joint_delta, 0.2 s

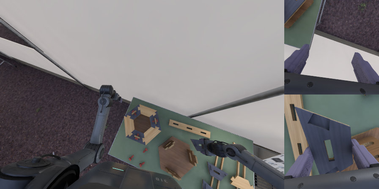R joints 26 81 -88 104 -33 -23 8, 194 -487 929, -3 -7 -100, -100 -7 3, 81. L joints -3 1 4 104 6 -101 -10, 410 284 1011, 0 0 -100, 0 100 0, 94. Torso joints 682. Base. Camera 214 11 1789, 35 7 -93, 19 -98 0

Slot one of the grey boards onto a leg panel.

R505489507581467438463487 B500500500
